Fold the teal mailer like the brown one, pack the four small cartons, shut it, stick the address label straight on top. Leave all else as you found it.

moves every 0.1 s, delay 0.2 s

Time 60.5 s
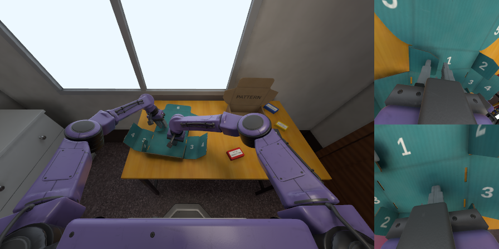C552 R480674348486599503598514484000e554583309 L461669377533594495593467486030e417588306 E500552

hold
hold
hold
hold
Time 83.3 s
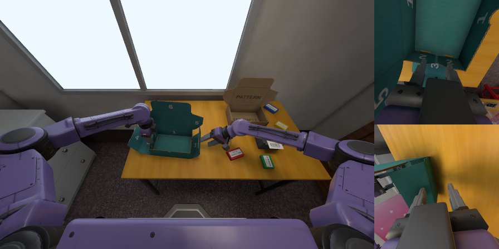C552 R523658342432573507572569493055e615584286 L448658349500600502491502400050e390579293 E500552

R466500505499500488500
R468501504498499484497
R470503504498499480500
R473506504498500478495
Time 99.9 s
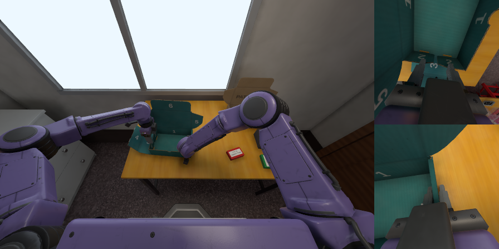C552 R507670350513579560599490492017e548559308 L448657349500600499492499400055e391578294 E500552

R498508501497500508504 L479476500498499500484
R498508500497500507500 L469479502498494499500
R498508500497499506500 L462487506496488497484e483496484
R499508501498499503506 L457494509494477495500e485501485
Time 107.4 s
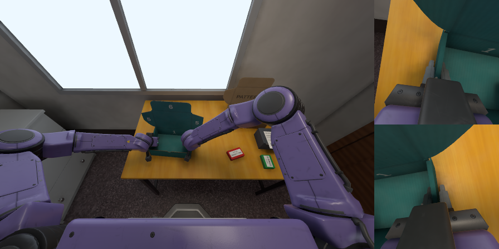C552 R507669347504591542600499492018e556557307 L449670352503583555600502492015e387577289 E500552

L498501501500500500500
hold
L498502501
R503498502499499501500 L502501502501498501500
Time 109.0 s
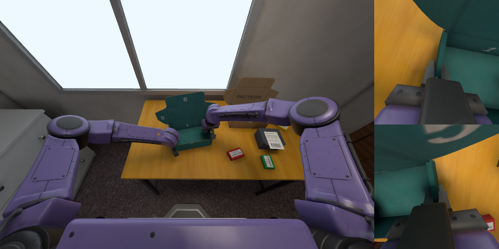C552 R531665364497598521598499519014e583564305 L474669356490584553598499520014e411581304 E500552

R530501523500490501500 L534503505500490501500e542511507
R522502517499492501500 L525504503500492501500e533511504
R513503510499495501500 L516504501500495501500e520509501
R506502505 L507504501e510505500
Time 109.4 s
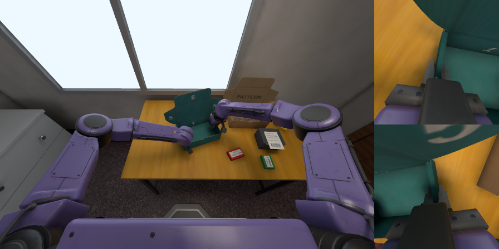C552 R544665375494598520594499534014e588569304 L489670357482584551594499534014e426583308 E500552

R501502501499499501516 L501502501500499501515
L499502500
hold
R500501500
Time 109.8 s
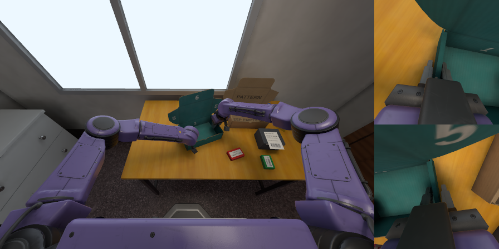C552 R546667377493598520593499537030e589572304 L492671358481584550593499537030e431586308 E500552

hold
hold
hold
hold
hold
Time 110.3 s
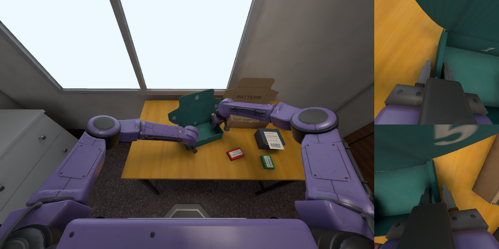C552 R546667377492598519593500537030e589572304 L492671358480584550593500537029e432586308 E500552

R500500498
R500499497
hold
hold
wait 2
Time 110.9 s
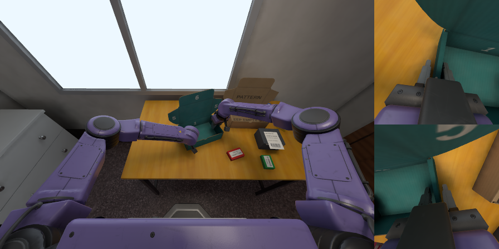C552 R546666376492598519593500537030e589572304 L492671358480584550593500537029e432586308 E500552

R504477497e511488494 L499477500
R509456493500500500513e521477488 L498453499
R521445482499503500500 L496432498
R533452470497506499517 L490430492
R544468461496508499500 L475444483e466465493
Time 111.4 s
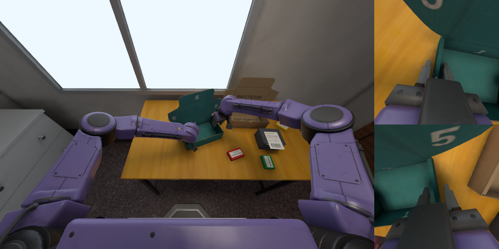C552 R548658374492598519593500537043e592568301 L491662357480584550593500537029e430582308 E500552

R550481457495508499512 L461462474e453475487
R553491454495508499500 L457481472
R554496453495509499512 L462492475
R555499452495509499500e541503453 L476498483
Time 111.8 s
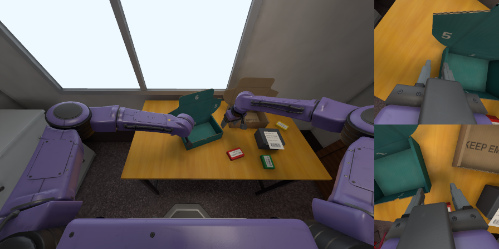C552 R562647362495599516596501528066e606559291 L483644352480584550593500537029e419570307 E500552

R555501452495509499506e539510450
R556501452495509499500
R555502453495509499500
R554504453494509499500
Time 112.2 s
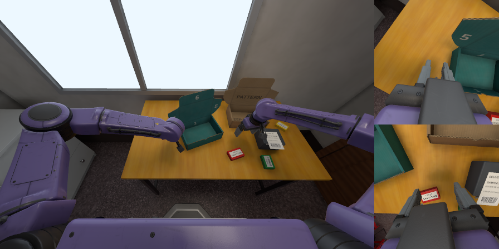C552 R581646346497599512598501518084e621559275 L475643347480584550593500537029e409567303 E500552

R553507453494509499500
R553514453494509499500
R551520455495509499500
R542522462495508499500
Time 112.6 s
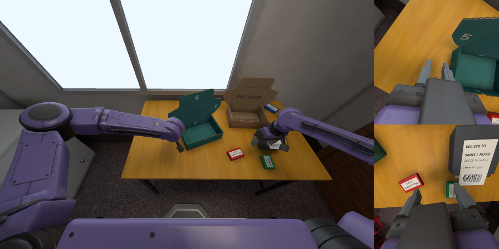C552 R597647332498600507600501509084e631567255 L475643346480584550593500537029e409567303 E500552

R532520471495508498500
R519514483496506498500
hold
hold
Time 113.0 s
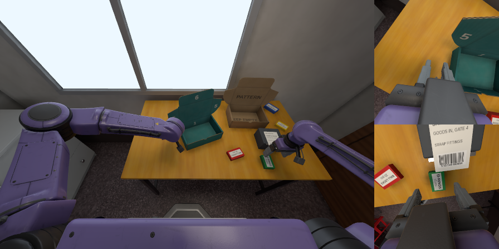C552 R613654319499600501600501498084e633581239 L475643347480584550593500537029e409567303 E500552

R501500499
hold
hold
hold
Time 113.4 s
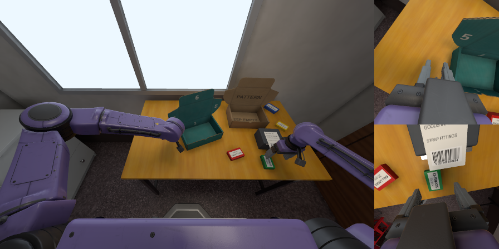C552 R615655317500600500600500496084e633582237 L475643346480584550593500537029e409567303 E500552

hold
L499499499
hold
hold
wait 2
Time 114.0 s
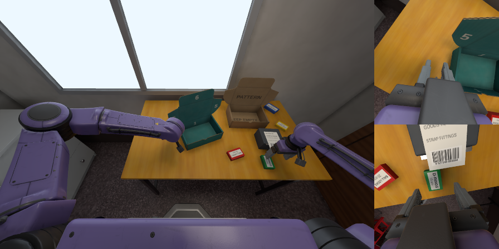C552 R615655317500600500600500496084e633582237 L475643346480584550593500537029e409567303 E500552

R496517500500501500497
R493534500
R494545500500501500497
R497544500
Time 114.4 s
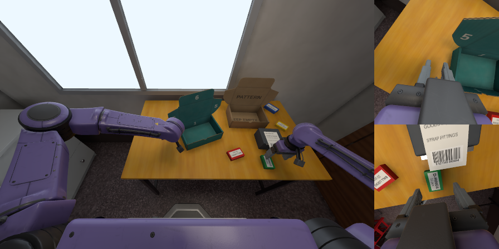C552 R614658317500600500600500495081e634582238 L475643346480584550593500537029e409567303 E500552

R499534500501500500497
R500523499
R500511499501500501497
hold
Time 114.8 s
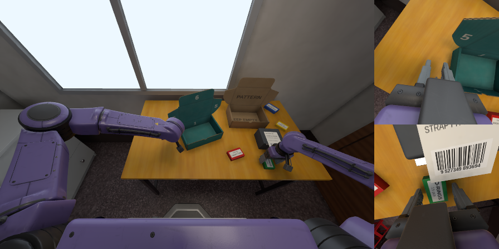C552 R613672317501600500600499495075e633575246 L475643346480584550593500537029e409567303 E500552

R500501500500500500497
hold
R500500501500500500497
R500500500
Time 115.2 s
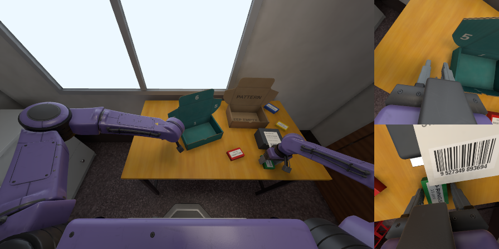C552 R613674317500600500600500495069e633575248 L475643346480584550593500537029e409567303 E500552

R500500500500500500497
hold
R499500500500500500497
hold
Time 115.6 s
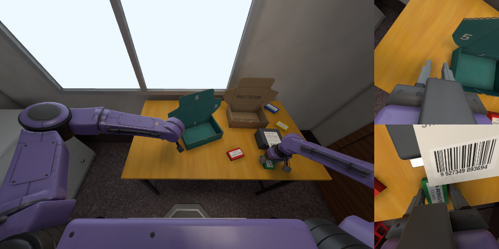C552 R613674317500600500600500495063e633575248 L475643346480584550593500537029e409567303 E500552

R500500500500500500497
hold
R500500500500500500497
hold
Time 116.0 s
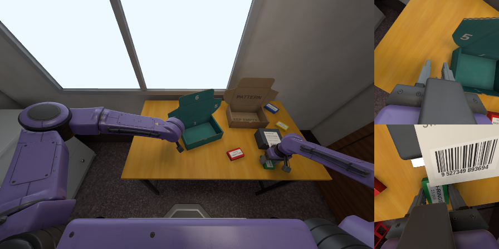C552 R613674317500600500600500495057e633574249 L475643346480584550593500537029e409567303 E500552

R500500500500500500497
hold
R500500500500500500497
hold
